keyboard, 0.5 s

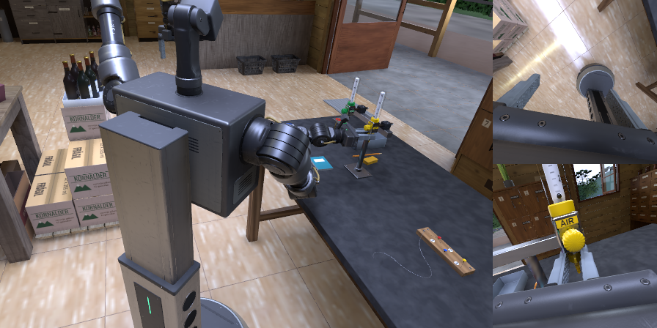R 527 583 1156, 100 -1 8, 8 0 -100, 18. L -274 386 1370, 0 100 0, 86 0 -50, 110. Base. Camera 820, 3 54 84, 100 -6 0

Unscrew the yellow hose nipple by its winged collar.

R> r5 q1 z23
